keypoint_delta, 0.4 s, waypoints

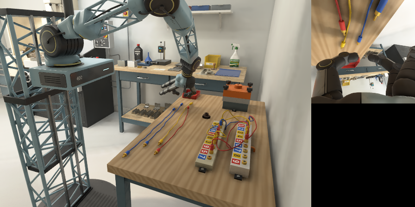R 161 403 1245, -7 85 52, -98 -16 12, 24, tips 0 -24 158, 30 125 156, 0 23 160, -30 125 157. Base. Camera 1350, 0 35 94, 100 0 0

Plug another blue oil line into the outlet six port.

R500512499496499501504501500t500500500i500500500m500500500r500500500 B500500500
